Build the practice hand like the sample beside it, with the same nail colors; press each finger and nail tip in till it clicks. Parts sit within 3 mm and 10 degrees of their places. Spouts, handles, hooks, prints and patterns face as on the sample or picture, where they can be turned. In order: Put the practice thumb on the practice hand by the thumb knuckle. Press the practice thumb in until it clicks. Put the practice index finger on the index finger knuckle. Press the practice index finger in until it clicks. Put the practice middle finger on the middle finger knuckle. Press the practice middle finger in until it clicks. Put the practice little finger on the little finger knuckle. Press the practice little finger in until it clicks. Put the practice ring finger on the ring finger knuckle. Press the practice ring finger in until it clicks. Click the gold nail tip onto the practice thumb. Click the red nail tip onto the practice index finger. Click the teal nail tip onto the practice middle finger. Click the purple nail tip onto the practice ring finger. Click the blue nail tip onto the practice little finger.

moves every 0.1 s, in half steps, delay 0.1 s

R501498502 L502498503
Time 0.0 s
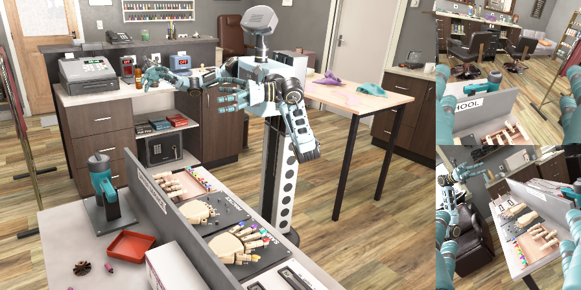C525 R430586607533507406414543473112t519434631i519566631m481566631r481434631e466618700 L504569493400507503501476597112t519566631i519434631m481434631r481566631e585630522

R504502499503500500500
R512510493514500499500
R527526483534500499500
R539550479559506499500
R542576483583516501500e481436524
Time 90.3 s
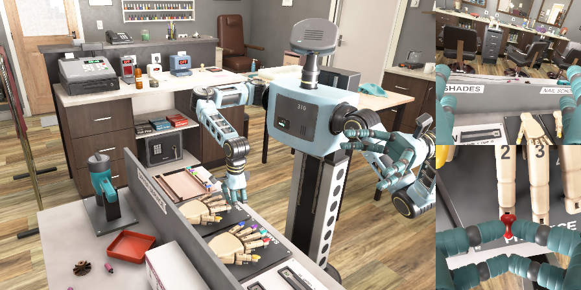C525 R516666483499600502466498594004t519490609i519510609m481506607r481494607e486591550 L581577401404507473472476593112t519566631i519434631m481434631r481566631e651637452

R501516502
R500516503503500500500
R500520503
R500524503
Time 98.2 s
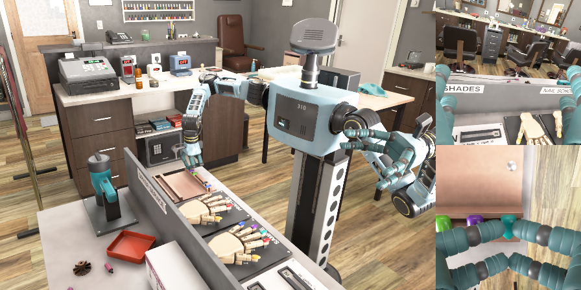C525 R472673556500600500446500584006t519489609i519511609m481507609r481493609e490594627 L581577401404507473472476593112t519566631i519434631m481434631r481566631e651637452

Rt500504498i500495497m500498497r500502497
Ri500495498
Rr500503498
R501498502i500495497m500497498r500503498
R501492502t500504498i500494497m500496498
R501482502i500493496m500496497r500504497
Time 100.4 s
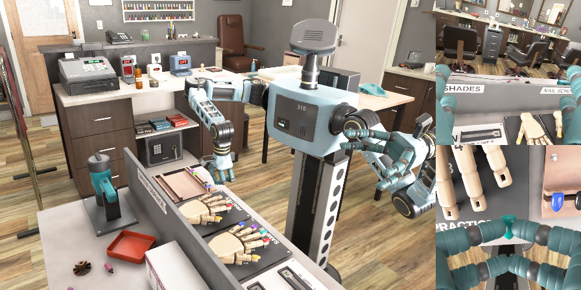C525 R506661505500600501452499588004t519491609i519511609m481505607r481494607e477587575 L581577401404507473472476593112t519566631i519434631m481434631r481566631e651637452

R549512431
R531520457
R513516480
hold
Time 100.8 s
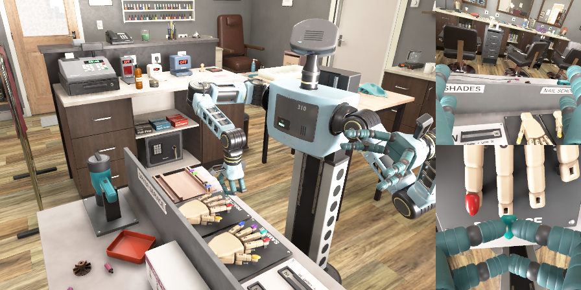C525 R514663493500600501453499588004t519491609i519511609m481505607r481494607e481588559 L581577401404507473472476593112t519566631i519434631m481434631r481566631e651638452

hold
hold
hold
R500506503
R501512504
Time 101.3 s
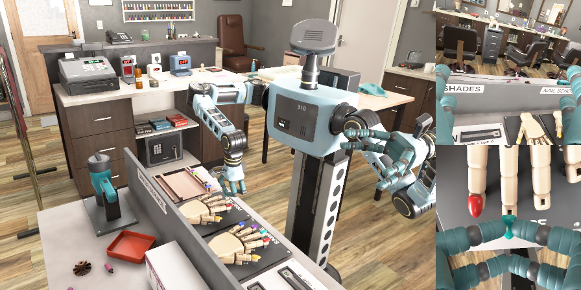C525 R515664492500600500453500588004t519491609i519511609m481505607r481494607e481589558 L581577401404507473472476593112t519566631i519434631m481434631r481566631e651638452

R501518504
R501518504
R500518503
R500518503
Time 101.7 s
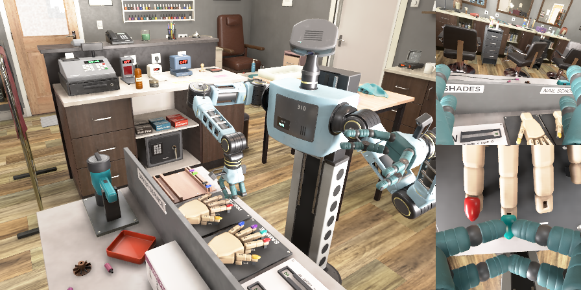C525 R515667492500600500453500588004t519491609i519511609m481505607r481494607e481590558 L581577401404507473472476593112t519566631i519434631m481434631r481566631e651638452

R501518502497500500500
R501520502
R500524503
R500528503
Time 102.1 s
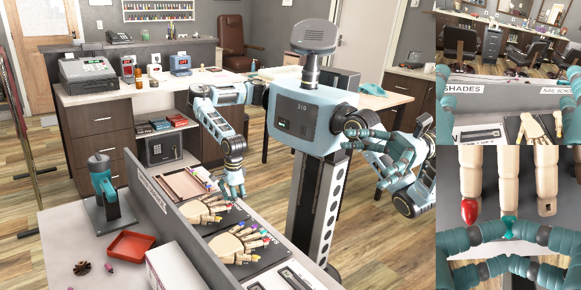C525 R515669492500600499453501588004t519491609i519511609m481505607r481494607e481591558 L581576401404507473472476593112t519566631i519434631m481434631r481566631e651637452

R500530503
R500532503
R500528503
hold
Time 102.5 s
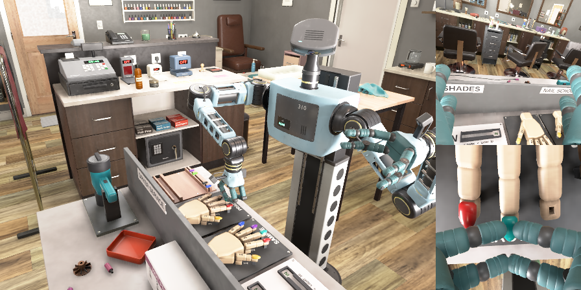C525 R515670492499600498453501588004t519491607i519512607m481505607r481494607e481592558 L582576401404507473472476593112t519566631i519434631m481434631r481566631e651637452

hold
R498524504
R498510504
R498496504
R500494503
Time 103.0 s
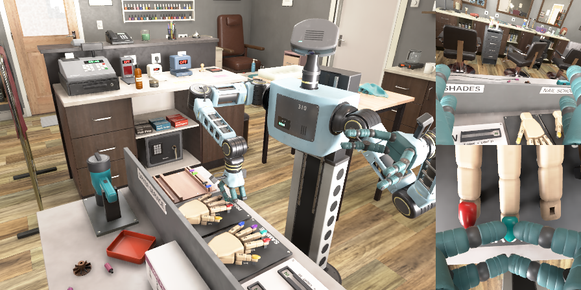C525 R515670492499600498453501588004t519491607i519512607m481505607r481494607e481592558 L582577401404507473472476593112t519566631i519434631m481434631r481566631e651638452

hold
hold
R500500503502500499500
Rt500507494
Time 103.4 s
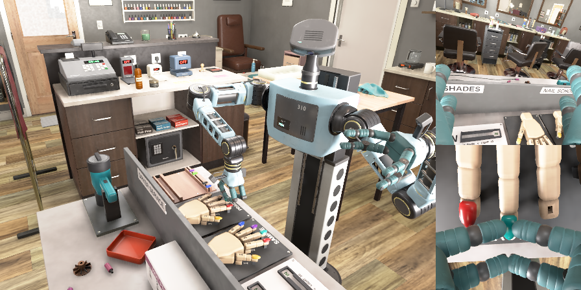C525 R515670492500600499453501588004t519491609i519511609m481505607r481494607e481592558 L581577401404507473472476593112t519566631i519434631m481434631r481566631e651637452

Rt500505496i500492494m500495496r500505496
Rt500502499i500497498m500498499r500502499
Rt500499500i500501500m500501500r500499500
Rt500497500i500504500m500503500r500497500
Rt500494500i500506500m500505500r500495500
Rt500494500i500506500m500507500r500494500
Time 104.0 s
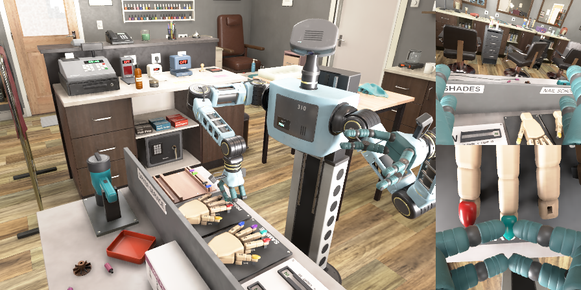C525 R515670492500600500453500588007t519489609i519513609m481508608r481492608e481592558 L581577401404507473472476593112t519566631i519434631m481434631r481566631e651637452

Ri500501500m500506501r500494501
Rt500499500
Rt500501500m500502501r500498501
hold
R501498502
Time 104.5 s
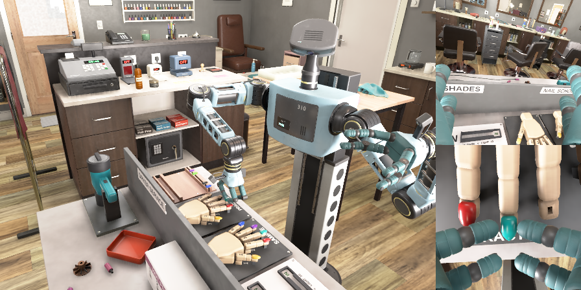C525 R515670493500600500453500588014t519485609i519515609m481514609r481486609e481592558 L581577401404507473472476593112t519566631i519434631m481434631r481566631e651637452

R500488503m500501500
R499478506
R489466518
R477460537
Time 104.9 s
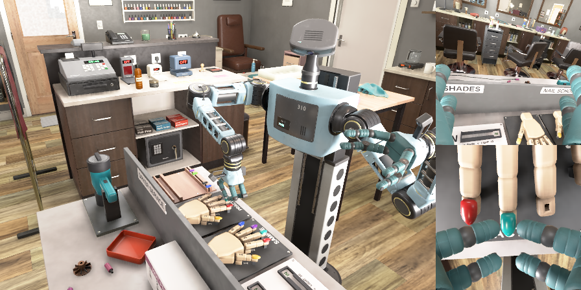C525 R514668493500600500453500588013t519485609i519515609m481515609r481486609e481591558 L581577401404507473472476593112t519566631i519434631m481434631r481566631e651637452

R459466563
R446478585500498500500
R437490599
R431496606502496499500e485492618
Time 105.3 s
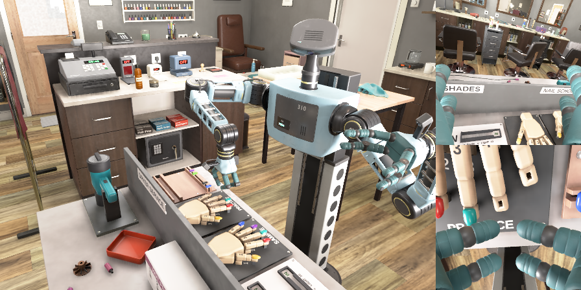C525 R507662504500600499452501588013t519485609i519515609m481515609r481486609e478588570 L581577401404507473472476593112t519566631i519434631m481434631r481566631e651638452

R430498607503496500500
R430500607503496500500
R433500607503496500500
R431500608503496500500
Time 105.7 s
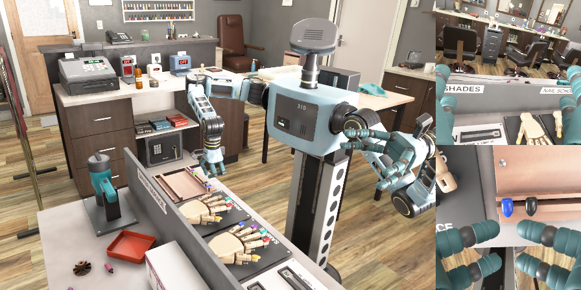C525 R495662523500600499450501587013t519485609i519515609m481515609r481486609e476587592 L581577401404507473472476593112t519566631i519434631m481434631r481566631e651637453

R431502608503496500500
R431506606503496500500
R439514595
R448522581
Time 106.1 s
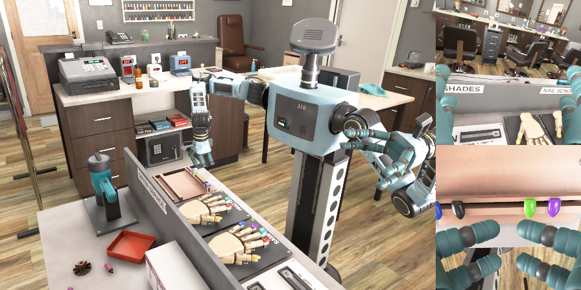C525 R483662541501600500448501585013t519485609i519515609m481515609r481486609e482590614 L581576401404507473472476593112t519566631i519434631m481434631r481566631e651637452

R465530556
R482530533
R494522515
hold
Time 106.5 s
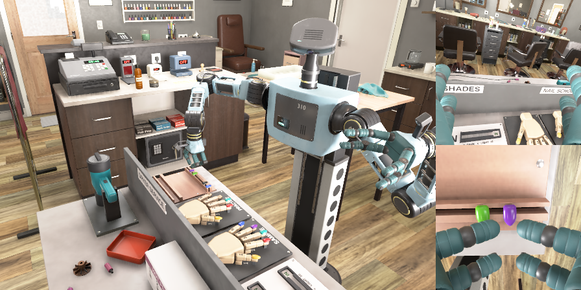C525 R477667550501600500448500585013t519485609i519515609m481515609r481486609e487593623 L581576401404507473472476593112t519566631i519434631m481434631r481566631e651637452

hold
hold
R500508500498498501500
R500516500
R500520500500498503500
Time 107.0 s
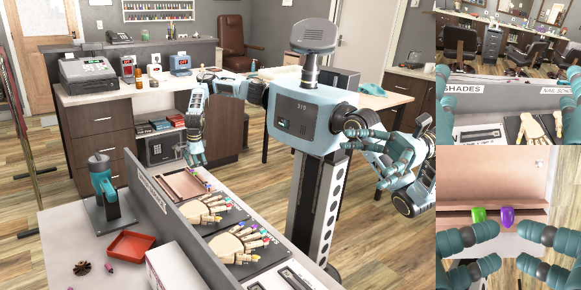C525 R476668551500600500448500585013t519485609i519515609m481515609r481486609e487593623 L581577401404507473472476593112t519566631i519434631m481434631r481566631e651637452

R500518500501498502500
R500516500
R501512502
R501508502
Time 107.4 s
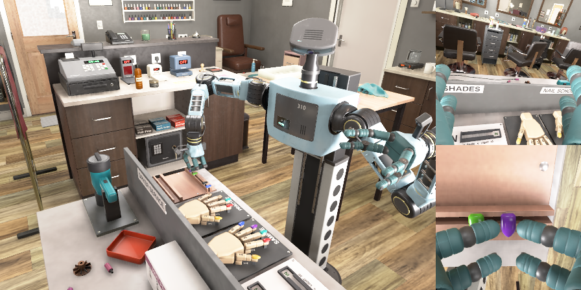C525 R476672550500600501446499584013t519485609i519515609m481515609r481486609e486594622 L581577401404507473472476593112t519566631i519434631m481434631r481566631e651637452

hold
hold
Rt500505500i500495500m500495500r500505500
hold
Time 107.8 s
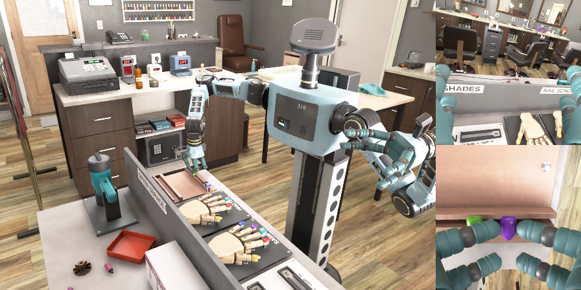C525 R476673550499600501446499584013t519486609i519515609m481515609r481486609e486594622 L581577401404507473472476593112t519566631i519434631m481434631r481566631e651637452

Rt500505500i500495500m500495500r500505500
Rt500501500i500500501m500495500r500505500
Rt500499500i500501500m500495500r500505500
Rm500495500r500505500
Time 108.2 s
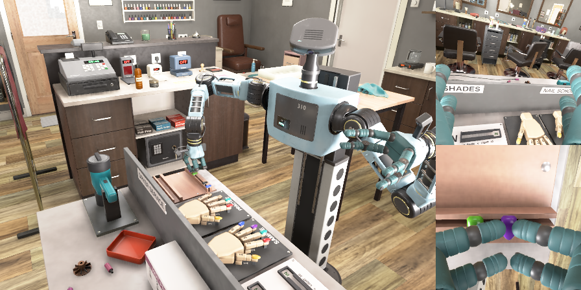C525 R476673550499600501446499584005t519490609i519511609m481509609r481492609e486594622 L581577401404507473472476593112t519566631i519434631m481434631r481566631e651637452

Rt500501500i500498499m500499499r500501499
Rt500503499i500495498m500498497r500502497
hold
Rm500497498
R500498503
R500492503r500502499
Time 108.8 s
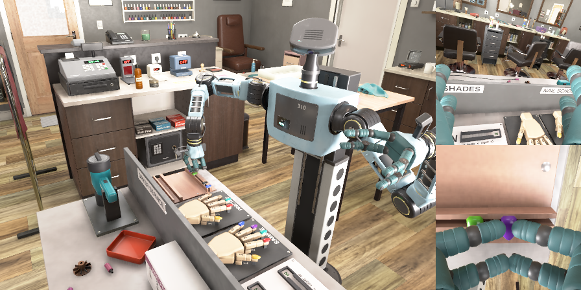C525 R476673550499600501446499584004t519490609i519511609m481507608r481494608e486594622 L581577401404507473472476593112t519566631i519434631m481434631r481566631e651637452

R501482502
R504466499t500504498i500495497m500497498r500503498
R506452495
R513446480t500504497i500494496m500496497r500505497
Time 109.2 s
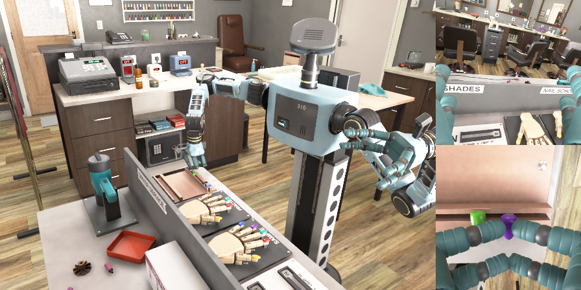C525 R476669550499600501446499584004t519490609i519511609m481506608r481494608e486594623 L581577401404507473472476593112t519566631i519434631m481434631r481566631e651637452

R524452465500498500500t500505496i500493495m500495496e485480474
R539466441500496500500e471474447
R549482421500496500500i500491494m500494496r500506496
R559494409499494498500
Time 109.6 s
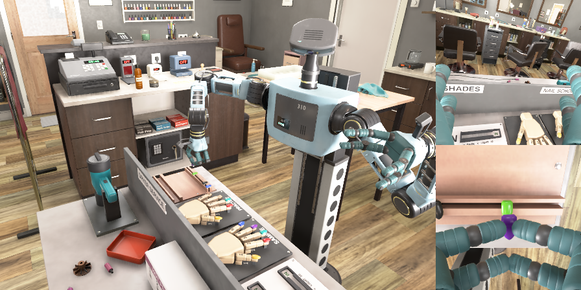C525 R481661543499600501445499584004t519491609i519511609m481506608r481494608e484591619 L581576401404507473472476593112t519566631i519434631m481434631r481566631e651637452

R563498401t500506496i500490493m500493495r500507495
R565500400499494498500
R567500398497494500500i500489492e479488381
R568500400497494500500e489488381
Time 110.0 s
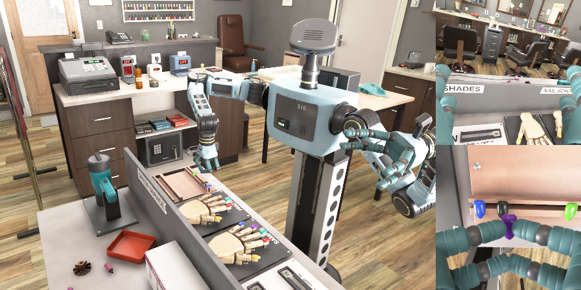C525 R492661525499600501442499582004t519491609i519511610m481506608r481495607e477588600 L581577401404507473472476593112t519566631i519434631m481434631r481566631e651637452

R568500400497494500500
R563502404
R557504413
R542512436497498500500
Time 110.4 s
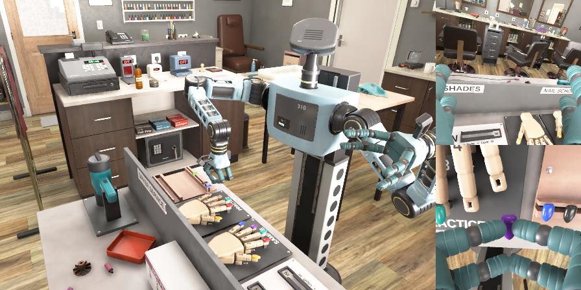C525 R503661507499600501440499580004t519491609i519511610m481506608r481495607e476586578 L581577401404507473472476593112t519566631i519434631m481434631r481566631e651637453

R526518461
R511516482
hold
R501502502499500498500
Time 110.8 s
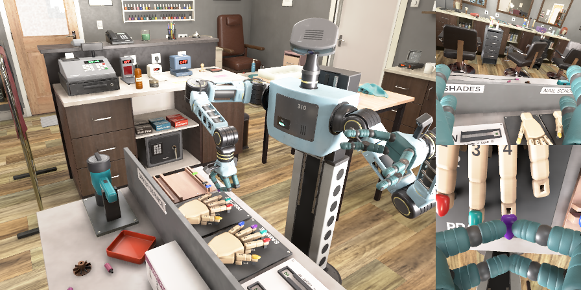C525 R508664499499600500439499580004t519491609i519511610m481506608r481495607e478588567 L581577401404507473472476593112t519566631i519434631m481434631r481566631e651637453

hold
hold
R500506503501500502500
R498512504502500503500
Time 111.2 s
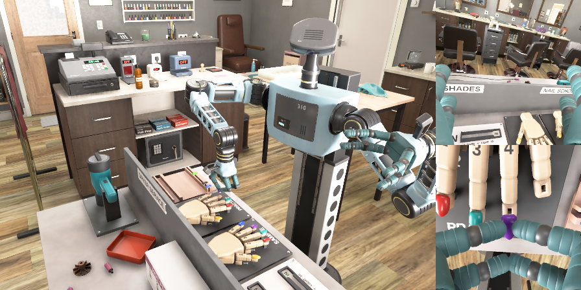C525 R508664499500600500439500579004t519491609i519511610m481506608r481495607e478588567 L581577401404507473472476593112t519566631i519434631m481434631r481566631e651637453

R500516503505500504500
R500518503505498504500
R500518503506498505500
R500518503506500505500
